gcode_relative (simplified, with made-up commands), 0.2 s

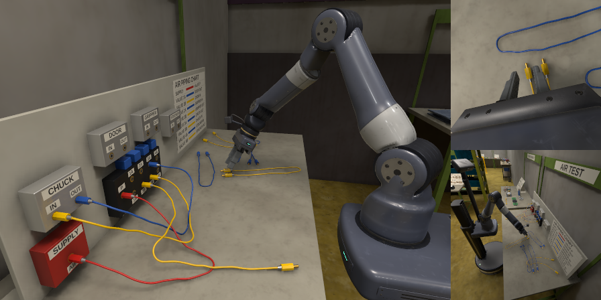R 526 -233 56, 46 19 -87, 37 -93 0, 30. Base. Camera 343 639 458, 21 -91 -37, -97 -22 0

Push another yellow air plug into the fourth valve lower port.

G91 G1 X-0.4 Y-0.7 Z-22.1 A0.0 B0.0 C-0.5 S30.4
